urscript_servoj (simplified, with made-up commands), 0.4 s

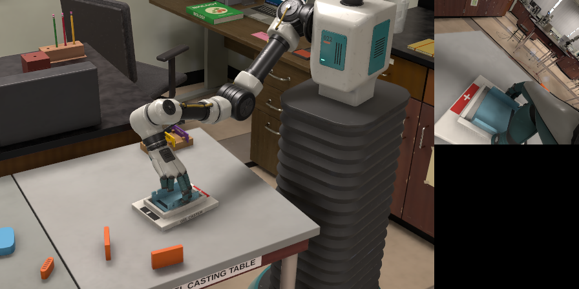R joints 47 4 63 41 -101 -73, 579 -155 49, -1 1 -100, 14 99 1, 78, tips 15 -1 124, 24 92 125, 6 93 125, -10 43 56, -22 41 51. Torso joints 381. Base. Camera 1667 967 1058, -66 -58 -48, -67 74 1
servoj([0.8148, 0.0617, 1.0988, 0.7090, -1.7667, -1.2743])
rq_move(48)
set_thumb([0.015, -0.001, 0.124])
set_index([0.024, 0.092, 0.125])
set_middle([0.006, 0.093, 0.125])
set_ring([-0.010, 0.043, 0.056])
set_little([-0.022, 0.041, 0.051])
set_torso([0.381])
set_base([0.000, 0.000, 0.0000])

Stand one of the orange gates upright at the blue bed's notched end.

servoj([0.8142, 0.0617, 1.0976, 0.7083, -1.7658, -1.2755])
rq_move(14)
set_thumb([0.015, -0.007, 0.124])
set_index([0.024, 0.100, 0.125])
set_middle([0.006, 0.101, 0.125])
set_ring([-0.010, 0.042, 0.060])
set_little([-0.021, 0.039, 0.056])
set_base([0.000, 0.000, 0.0001])
